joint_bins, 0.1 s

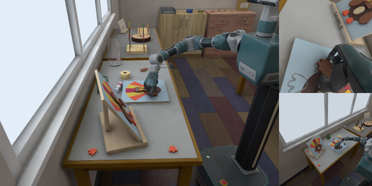R joints 56 62 -67 95 95 -53 -35, 536 -215 16, -1 0 -100, 52 86 -1, 26, tips 16 19 107, 16 75 107, 6 45 63, -10 43 56, -22 42 50. Torso joints 600. Base. Camera 807 847 685, -15 -85 -51, -98 18 -1

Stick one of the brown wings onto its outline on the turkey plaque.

128 128 127 128 128 129 128 29 128 128 128 128 128 128 128 128 128 128 128 128 128 128 128 128 128 128 128
